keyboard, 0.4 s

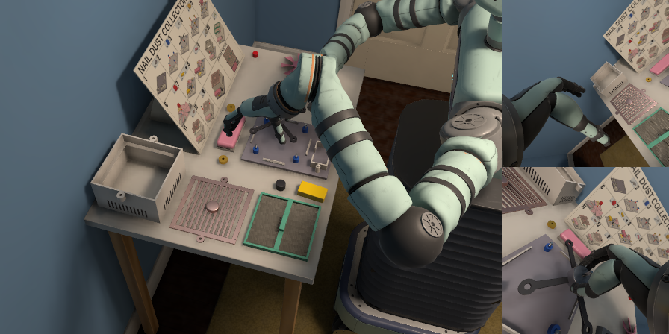R 82 1084 1034, 0 100 0, -96 0 29, 33, tips 13 17 104, 20 62 105, 6 63 105. L 16 790 706, 0 100 0, 96 0 -28, 81, tips 13 10 103, 18 -89 104, 3 -90 105. Base. Camera 1166, 1 78 62, 100 -1 0

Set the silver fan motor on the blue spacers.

R> d7 f13 s26 x15
